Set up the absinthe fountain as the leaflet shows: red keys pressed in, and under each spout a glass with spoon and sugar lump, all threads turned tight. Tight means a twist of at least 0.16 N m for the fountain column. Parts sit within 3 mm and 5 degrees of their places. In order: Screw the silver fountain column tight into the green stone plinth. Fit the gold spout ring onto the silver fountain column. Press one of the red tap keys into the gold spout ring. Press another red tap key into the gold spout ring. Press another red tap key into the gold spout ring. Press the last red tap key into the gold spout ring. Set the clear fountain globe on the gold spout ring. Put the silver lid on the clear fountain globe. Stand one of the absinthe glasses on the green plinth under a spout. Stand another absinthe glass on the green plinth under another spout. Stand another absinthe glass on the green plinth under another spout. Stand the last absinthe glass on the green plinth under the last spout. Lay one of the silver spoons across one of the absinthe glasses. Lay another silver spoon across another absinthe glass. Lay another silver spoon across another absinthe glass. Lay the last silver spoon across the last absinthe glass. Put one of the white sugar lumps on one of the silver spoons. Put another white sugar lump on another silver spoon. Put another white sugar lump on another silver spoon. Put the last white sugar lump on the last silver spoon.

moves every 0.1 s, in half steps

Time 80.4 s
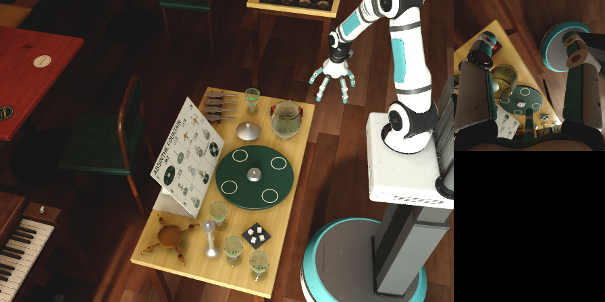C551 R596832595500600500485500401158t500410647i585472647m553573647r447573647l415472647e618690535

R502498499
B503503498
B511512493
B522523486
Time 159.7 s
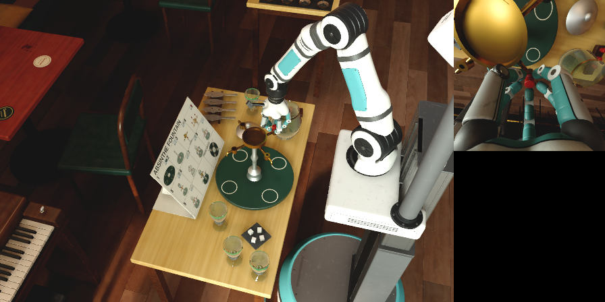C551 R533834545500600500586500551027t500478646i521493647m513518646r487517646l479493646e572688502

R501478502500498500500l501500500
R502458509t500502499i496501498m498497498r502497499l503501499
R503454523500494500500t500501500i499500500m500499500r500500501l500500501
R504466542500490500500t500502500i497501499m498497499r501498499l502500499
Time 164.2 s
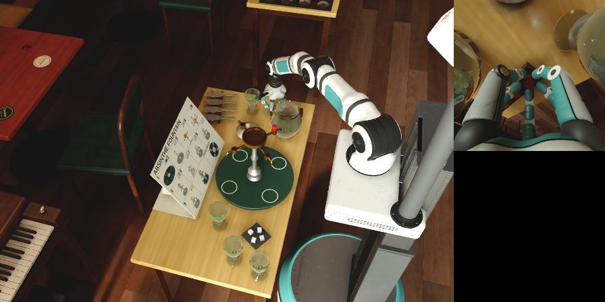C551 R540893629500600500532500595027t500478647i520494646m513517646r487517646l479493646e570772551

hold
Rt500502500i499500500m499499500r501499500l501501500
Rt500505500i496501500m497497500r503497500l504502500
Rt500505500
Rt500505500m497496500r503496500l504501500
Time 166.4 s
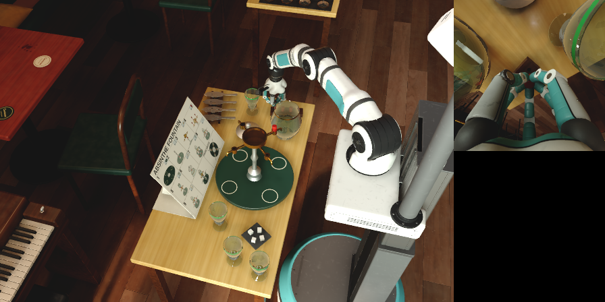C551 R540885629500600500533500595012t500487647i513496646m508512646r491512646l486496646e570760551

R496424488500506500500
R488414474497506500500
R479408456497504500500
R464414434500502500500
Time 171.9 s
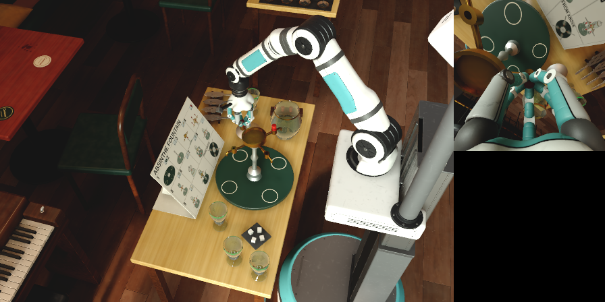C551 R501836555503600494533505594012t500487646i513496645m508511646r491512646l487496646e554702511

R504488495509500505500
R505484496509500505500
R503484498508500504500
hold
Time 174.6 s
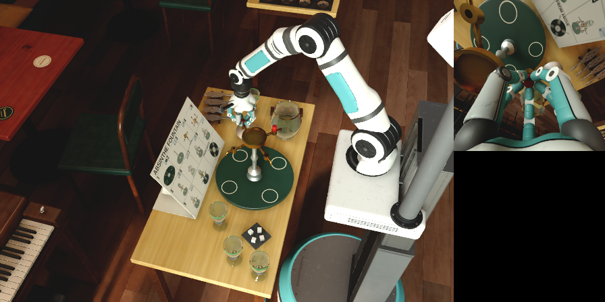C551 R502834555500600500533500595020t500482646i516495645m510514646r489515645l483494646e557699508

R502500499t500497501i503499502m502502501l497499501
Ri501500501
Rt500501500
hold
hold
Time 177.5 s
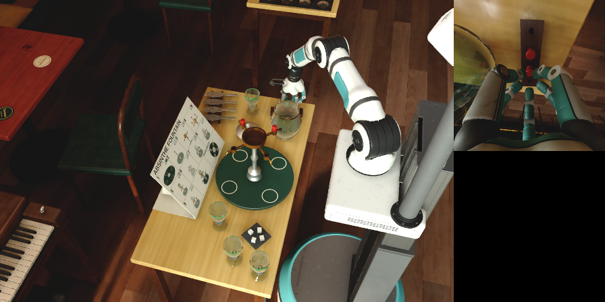C551 R561884627500600500586500551027t500478647i521493647m513518647r487517647l479494647e580752554

R502496499
R500498497500500500500
hold
hold
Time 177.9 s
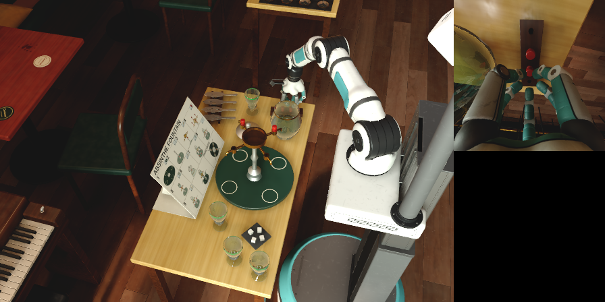C551 R560884627500600500586500551027t500478647i521493647m513518647r487517647l479494647e580752554

hold
hold
hold
R500496497
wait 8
R502518499
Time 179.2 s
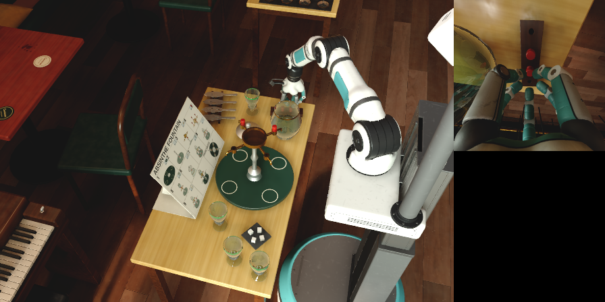C551 R560883627500600500586500551027t500478647i521493647m513518647r487517647l479494647e580752554

R500540500
R502546499
R502536499
R502520499
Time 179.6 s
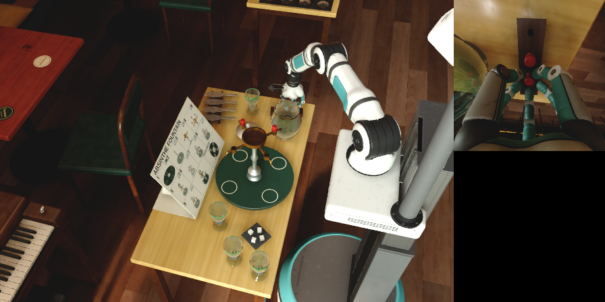C551 R560892627500600500586500551027t500478647i521493647m513518647r487517647l479494647e580760554

hold
hold
hold
Rt500503500i497501500m498497500r502497500l504501500
Rt500505500i495501500m497496500r503496500l505501500
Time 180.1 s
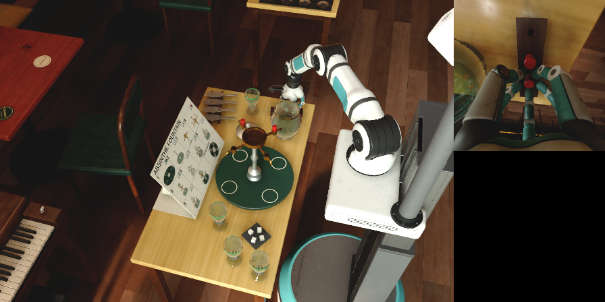C551 R560893627500600500586500551025t500479647i520494647m512517647r488516647l481494647e580761554

Rt500505500m497496500r503496500l505501500
Rt500505500i495501500m497496500r503496500l506502500
Rt500505500i495502500m497496500r503495500l505502500
Rt500505500i495502500m497496500r503495500l506502500
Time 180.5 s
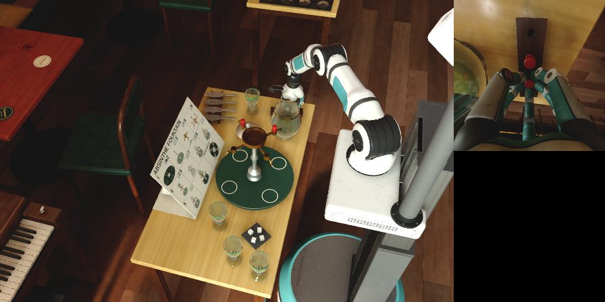C551 R560893627500600500586500551016t500484647i516495647m510513647r491513647l485495648e580761554

Rt500503498i496502497m497496497r503496497l505502497
Rt500508494i488504492m492489492r508489491l514504491
Rt500514491i480506486m487483486r513483485l521507485
Rt500516491i478507486m486481485r514481485l523507484
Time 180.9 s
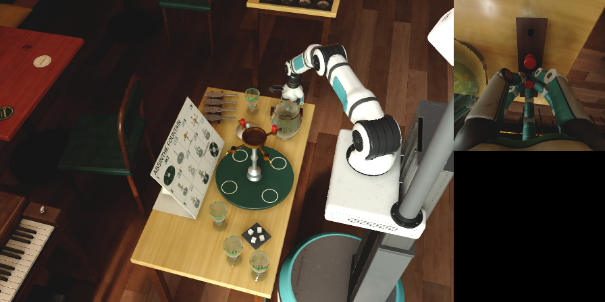C551 R560893627500600500586500551013t500486646i514495646m509512646r492511646l487496647e580761554

Rt500513493i482506489m488484488r511485489l519507488
Rt500510494i485505491m490487491r509488491l515505490
hold
Rl516505490
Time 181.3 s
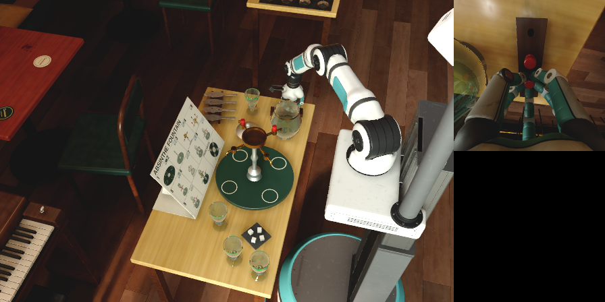C551 R560893627500600500586500551013t500486646i514495646m509512646r491512646l487496646e580761554

Ri485504491
R500488497
R500470497
R502452499
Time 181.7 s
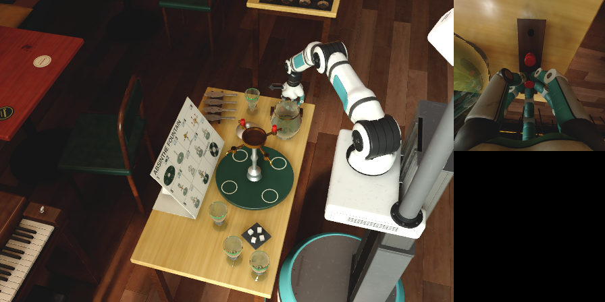C551 R560889627500600500586500551013t500486646i514495646m509512646r491512646l487495647e580758554

R503446498
R506440495500498500500
R511432494
R511420491500498500500
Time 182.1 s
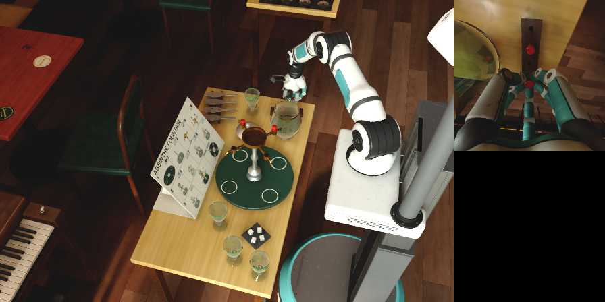C551 R562876626500600501585500552013t500486646i514495646m509512646r491512646l487495647e580746553

R511410484
R505404471499498498500
R495402451t500512494i483505490m489485489r511486490l518507489
R483404432t500513493i481505488m488483487r512484488l520507487
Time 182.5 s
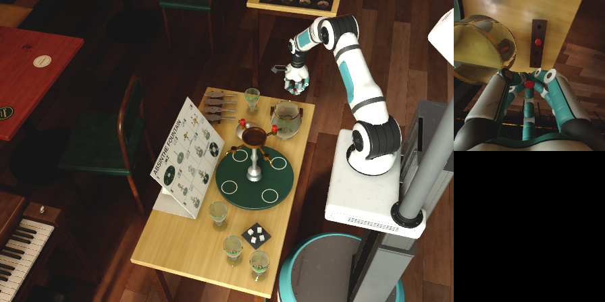C551 R561855618500600501585499553013t500486646i514495646m509512646r491512646l487496647e581727546

R474410417t500515491i479506486m487481485r514482486l522508485
R469420408498502501500
R466428403
R463436400
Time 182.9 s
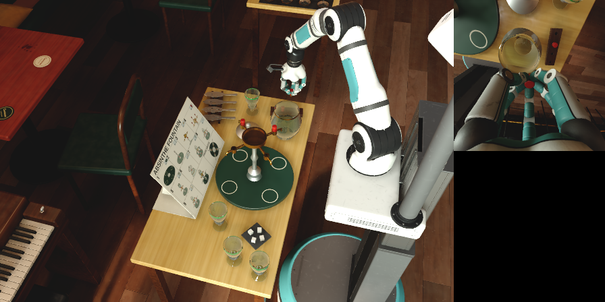C551 R554838598500600501585500553012t500486646i514495646m509512646r492511646l487496646e580706532

R462440395499502498500
R461444394
R461446394498502501500
R460450392
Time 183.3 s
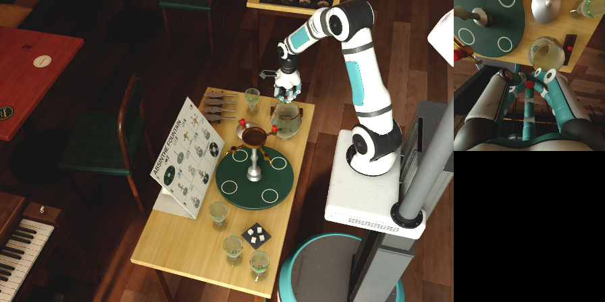C551 R546826575500600501586500552012t500486646i514495646m509512646r492511646l487496646e579692514

R460454389
R460460389
R459468388
R459478385
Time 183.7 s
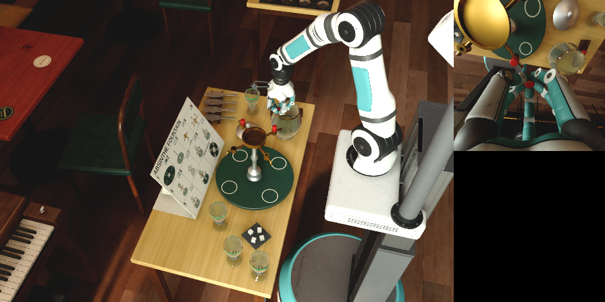C551 R537818551500600501586500552012t500486646i514495646m509512646r492511646l487496646e581683497

R459486385
R458494383
R460506382
R464522394
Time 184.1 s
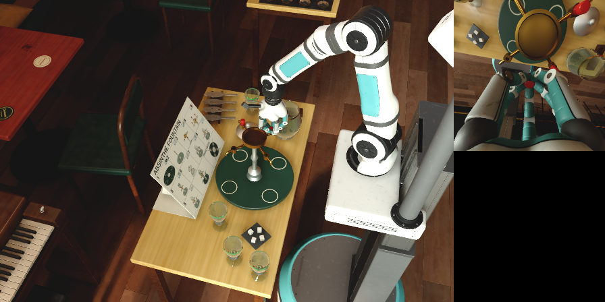C551 R528818525500600501586499552012t500486646i514495646m509512646r492511646l487496646e582679485

R469538413
R479548440
R490546470
R497534490
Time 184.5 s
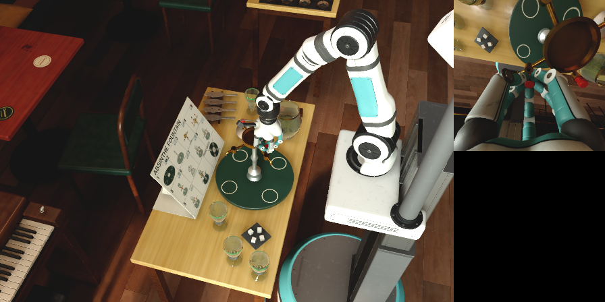C551 R524828514500600500586500552012t500486646i514495646m509512646r492511646l487496646e575681485

Rt500512493i482505489m488485488r511485489l519506488
Rt500510494i485504491m490487490r509488491l515505490
hold
Rr510488491
Rm490487491
